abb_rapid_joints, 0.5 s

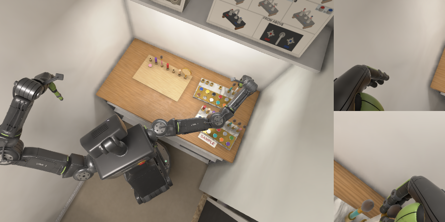R joints 102 113 -85 43 88 -62 -21, 86 -877 158, 1 0 -100, 60 -80 0, 3, tips 15 36 124, 24 52 125, 5 54 125, -10 43 56, -22 42 51. L joints -34 147 91 88 106 -101 56, 399 128 535, 0 0 -100, -100 0 0, 96, tips 15 12 123, 21 -106 124, 4 -106 125, -13 -107 122, -28 -104 102. Torso joints 445. Base. Camera -180 -152 1304, 28 -15 -95, -48 -88 0
T_ROB_R: MoveAbsJ [101.5,113.4,-85.2,43.4,88.2,-61.9,-20.7], vmax, fine, tool0;
T_ROB_R: g_MoveTo 2.6;
T_ROB_R: Set_thumb [15.2,35.7,123.6];
T_ROB_R: Set_index [23.7,52.5,125.5];
T_ROB_R: Set_middle [5.3,54.0,124.9];
T_ROB_R: Set_ring [-9.9,42.6,55.5];
T_ROB_R: Set_little [-21.8,41.7,50.9];
T_ROB_L: MoveAbsJ [-34.0,147.0,90.9,87.5,105.9,-101.4,56.4], vmax, fine, tool0;
T_ROB_L: g_MoveTo 96.0;
T_ROB_L: Set_thumb [15.0,12.0,123.1];
T_ROB_L: Set_index [21.1,-105.6,124.2];
T_ROB_L: Set_middle [4.0,-106.2,125.3];
T_ROB_L: Set_ring [-12.5,-106.9,121.5];
T_ROB_L: Set_little [-28.1,-104.4,102.2];
Set_torso [445.1];
Set_base [0.0,0.0,0.0];

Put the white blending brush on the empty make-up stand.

T_ROB_R: MoveAbsJ [103.3,114.6,-88.5,45.3,88.5,-59.7,-20.0], vmax, fine, tool0;
T_ROB_R: g_MoveTo 0.0;
T_ROB_R: Set_thumb [16.1,47.7,119.6];
T_ROB_R: Set_index [22.9,46.4,123.2];
T_ROB_R: Set_middle [5.6,46.7,121.1];
T_ROB_R: Set_ring [-10.1,42.4,55.6];
T_ROB_R: Set_little [-21.4,41.6,51.2];
